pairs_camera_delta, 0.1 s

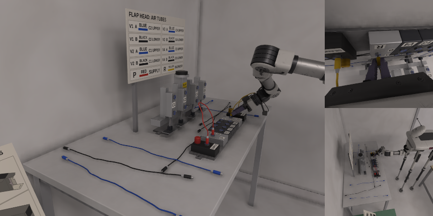R 395 26 1252, -75 52 41, -28 30 -91, 11. Base. Camera 1300, 1 -96 -28

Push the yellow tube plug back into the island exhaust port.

position x=+0 y=+3 z=+1 rotation rx=-0.1 ry=+0.0 rz=-0.1 grip=-11 | base forward=+0 left=+0 turn_left=+0.0
